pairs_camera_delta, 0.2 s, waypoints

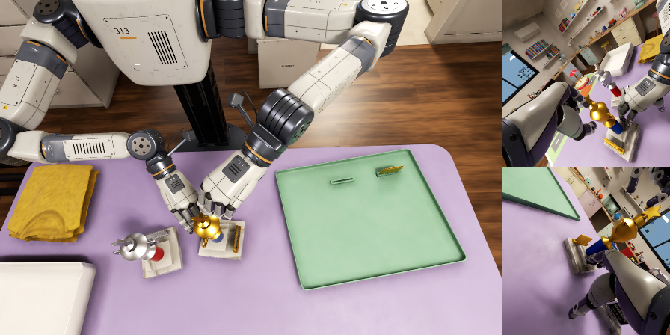R -154 120 688, 10 67 74, 64 53 -56, 96, tips 15 -12 123, 21 106 124, 4 107 125, -13 107 122, -28 104 102. L -67 75 504, -20 63 75, 72 -43 55, 20, tips 15 -22 124, 15 -71 126, 7 -44 74, -10 -40 66, -21 -39 60. Base. Camera 700, -6 -44 -89

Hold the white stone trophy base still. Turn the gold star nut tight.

R: position x=+0 y=+3 z=+6 rotation rx=+1.3 ry=-0.9 rz=+0.4 thumb thumb_x=+0 thumb_y=+0 thumb_z=+0 index index_x=+0 index_y=-1 index_z=+1 middle middle_x=+1 middle_y=-3 middle_z=+1 | L: position x=+0 y=+21 z=-9 rotation rx=+0.1 ry=-0.1 rz=-0.1 grip=-1 thumb thumb_x=+0 thumb_y=+0 thumb_z=+0 index index_x=+0 index_y=+2 index_z=-1 middle middle_x=+0 middle_y=+0 middle_z=-1 ring ring_x=+0 ring_y=+0 ring_z=+0 little little_x=+0 little_y=+0 little_z=+0 | base forward=+0 left=+0 turn_left=+0.0
